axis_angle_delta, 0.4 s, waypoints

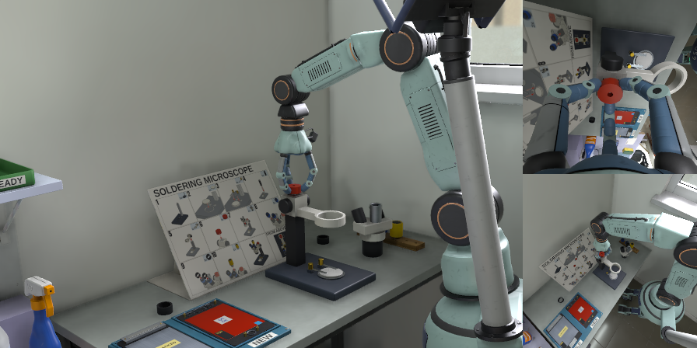R 402 -137 234, 0 0 -100, -68 74 0, 32, tips 0 -23 146, 21 12 146, -22 12 146. Base. Camera -146 1405 673, 37 -90 -24, -93 -37 -4

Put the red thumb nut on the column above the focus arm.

position: 0.0 0.0 -0.3; rotation: 0.00 -0.01 -1.00 7.7; gripper: 1.6; thumb: 0.0 1.4 -0.6; index: -1.7 -1.1 -0.9; middle: 1.8 -1.0 -0.9
base: 0.0 0.0 0.0
